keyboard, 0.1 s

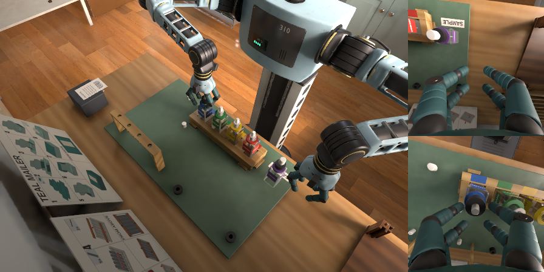R -1 710 640, 0 100 0, 85 0 -53, 41, tips 18 -28 131, 19 29 131, -19 22 129, -19 -22 129. L 275 633 268, 0 100 0, 76 0 -65, 24, tips 18 20 131, 19 -20 131, -19 -20 131, -19 20 131. Base. Camera 1659, 0 83 56, 100 -1 0

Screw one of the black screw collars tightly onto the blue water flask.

R> d2 q5 x2 middle 0 1 0 ring 0 -1 1
